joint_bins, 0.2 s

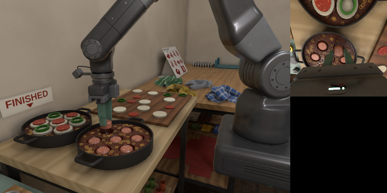R joints -26 41 95 0 45 14, 501 146 72, 0 0 -100, 22 -98 0, 34. Torso joints 508. Base. Camera 140 616 320, 41 -87 -29, -91 -42 -1

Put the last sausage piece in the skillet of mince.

129 128 128 128 128 127 76 128 128 128 128
